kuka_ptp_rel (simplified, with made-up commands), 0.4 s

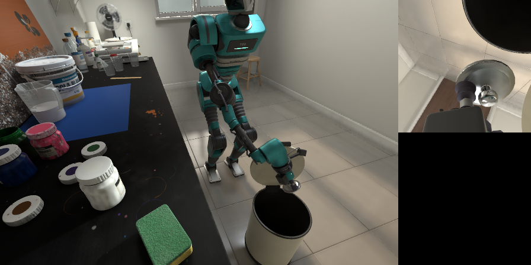R joints 84 0 -59 18 -101 32 -112, 620 11 534, 41 41 -81, -84 -19 -51, 0. Torso joints 290. Camera 939 -441 1106, -79 21 -57, 29 96 -4

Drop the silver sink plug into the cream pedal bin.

PTP_REL {A1 0.78, A2 1.53, A3 -5.42, A4 2.64, A5 3.01, A6 -0.74, A7 2.81}
SET_torso({t1 -12.3})
